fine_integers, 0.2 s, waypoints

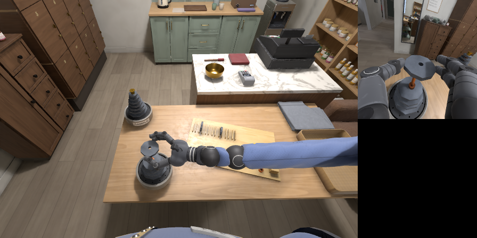R 491 120 1086, 26 93 -27, 96 -22 17, 75, tips 0 -41 176, 15 58 178, -15 56 179. Base. Head 0 50. Camera 133 -6 1727, 64 0 -77, 0 -100 0
49095,11986,108619,-15510,-14053,-13443,7505,0,-4067,17645,1517,5761,17829,-1517,5614,17934,0,0,0,14,8717

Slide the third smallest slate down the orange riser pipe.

48902,12173,107046,-15435,-13832,-13443,6061,0,-2844,17383,1517,5790,17830,-1517,4018,17851,8,-5,2,16,8717
